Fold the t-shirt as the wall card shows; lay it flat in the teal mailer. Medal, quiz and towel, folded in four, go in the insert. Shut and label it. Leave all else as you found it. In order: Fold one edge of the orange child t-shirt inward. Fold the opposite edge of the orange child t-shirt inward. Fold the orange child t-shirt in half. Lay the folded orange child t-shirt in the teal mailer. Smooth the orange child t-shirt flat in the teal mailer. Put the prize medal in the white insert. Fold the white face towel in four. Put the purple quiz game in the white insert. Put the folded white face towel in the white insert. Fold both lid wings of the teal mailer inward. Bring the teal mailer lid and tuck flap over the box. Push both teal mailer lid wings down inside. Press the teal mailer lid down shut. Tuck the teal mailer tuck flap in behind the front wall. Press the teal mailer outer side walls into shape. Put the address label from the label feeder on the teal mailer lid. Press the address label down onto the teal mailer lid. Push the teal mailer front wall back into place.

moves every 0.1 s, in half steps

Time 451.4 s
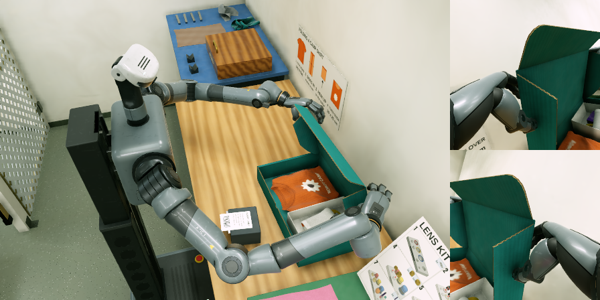C544 R597731430512572568559440554057t517510623i527584625m506584625r484584621e491721372 L571731526546572448421560514058t516490624i527416625m506416624r484416621e445723581

R487504499t503501500 L488500494
R488504501 L488502494
R488504501t503500500 L488502494t505497500
R487504499 L490502493
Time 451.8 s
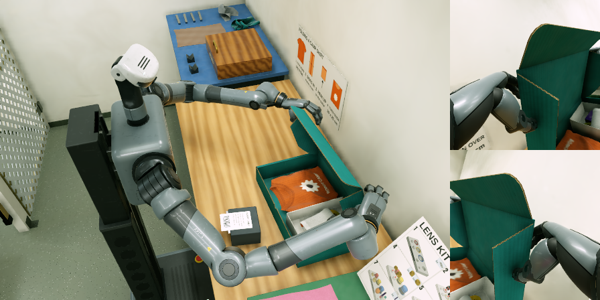C544 R594731429512572568560440553057t517510623i527584625m506584625r484584621e489722371 L568732525546572448421560514058t517490624i527416625m506416624r484416621e443724581

R486504500 L491502494
R487504499 L490502493
R487504499t503501501 L488502494
R488504501t502501501e491500491 L488502494
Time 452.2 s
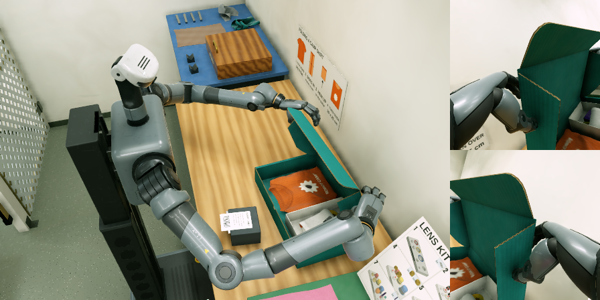C544 R592732429512572568559440553058t517509624i527584625m506584625r484584621e487723369 L566733524546572448421560514058t518490623i527416625m506416624r484416621e441726581

R488504501e491500491 L491504494
R489506498e490502493 L491504494t503498500
R489506498 L488504494
R489504498 L488504494
